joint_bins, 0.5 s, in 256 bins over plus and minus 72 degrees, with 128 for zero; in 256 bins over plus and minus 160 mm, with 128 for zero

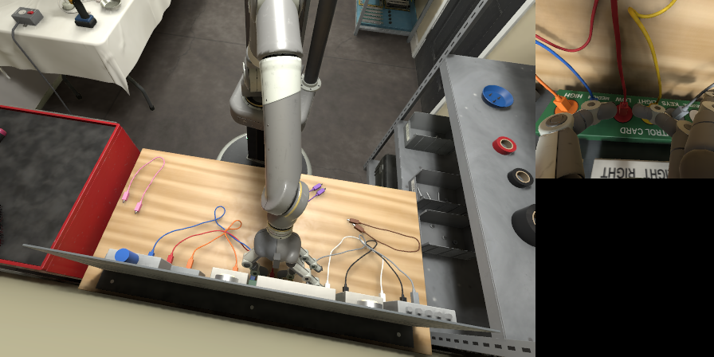R joints -25 22 -2 106 -18 29 -77, 658 224 913, 45 9 -89, -20 98 0, 23, tips 0 -24 157, 30 125 157, 0 22 160, -30 125 156. Torso joints 645. Base. Camera 760 216 1666, -45 -11 -89, -30 95 3

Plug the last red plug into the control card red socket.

119 119 122 135 122 132 141 40 128 130 128 128 128 128 128 128 128 128 128 128 128 128 128 128
